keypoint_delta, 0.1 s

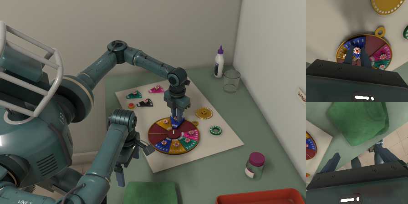R -102 811 684, 0 100 0, -33 0 -94, 110. L 75 917 1055, 0 100 0, 69 0 -73, 21. Base. Camera 963, -2 62 79, 100 3 0

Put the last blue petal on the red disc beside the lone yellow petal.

L501501500497500503503500497 B500500500
